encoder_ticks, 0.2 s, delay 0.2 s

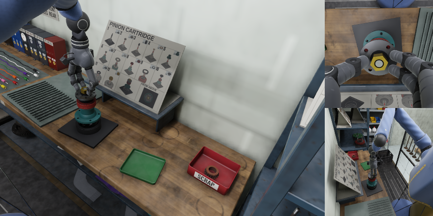R joints 127 8 -106 118 -63 27 79, 547 130 226, -1 -1 -100, -53 85 0, 39, tips 0 -31 176, 15 30 178, -15 30 178. Torso joints 672. Base. Camera 528 -716 744, 33 74 -59, 94 -33 11
3490,2142,840,3391,1326,2359,2949,39,0,-31,176,15,30,178,-15,30,178,672,0,0,2048

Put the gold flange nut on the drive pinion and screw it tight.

3522,2132,803,3392,1376,2370,2468,39,0,-31,177,15,30,178,-15,30,178,673,0,0,2048
